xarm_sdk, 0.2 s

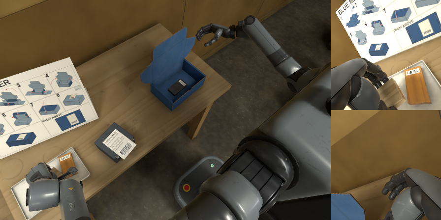R 620 -276 941, 10 91 -41, 99 -11 -1, 52, tips 17 12 124, 27 81 125, 6 81 125, -16 82 121. L 467 607 889, 0 0 -100, -97 -24 0, 45, tips 17 -19 123, 27 -80 124, 6 -80 124, -16 -80 121. Base. Camera 130 406 1694, 34 -33 -88, -62 -78 5
right.set_servo_cartesian([620.4, -275.6, 941.5, -178.9, -65.9, 82.6])
right.set_gripper_position(461)
right.move_thumb(16.7, 12.1, 123.8)
right.move_index(26.6, 80.8, 124.8)
right.move_middle(5.6, 80.5, 124.5)
right.move_ring(-15.7, 81.5, 121.2)
left.set_servo_cartesian([466.8, 606.7, 889.2, -179.9, -0.1, -75.9])
left.set_gripper_position(397)
left.move_thumb(17.2, -18.8, 123.3)
left.move_index(26.6, -79.9, 124.5)
left.move_middle(5.6, -80.3, 124.2)
left.move_ring(-15.5, -79.8, 121.1)
base.move(0.0, 0.0, 0.0)

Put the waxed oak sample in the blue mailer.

right.set_servo_cartesian([619.9, -276.2, 941.6, -179.0, -66.0, 82.7])
right.move_thumb(16.7, 12.9, 123.8)
right.move_index(26.6, 81.1, 125.0)
right.move_middle(5.6, 80.2, 124.5)
right.move_ring(-16.0, 81.3, 121.2)
left.set_servo_cartesian([468.2, 549.6, 902.0, -179.8, -0.2, -75.8])
left.set_gripper_position(260)
left.move_thumb(19.2, -38.9, 119.2)
left.move_index(25.6, -67.1, 122.5)
left.move_middle(5.6, -76.3, 123.4)
left.move_ring(-15.6, -77.1, 120.8)
base.move(0.2, 0.0, 0.0)
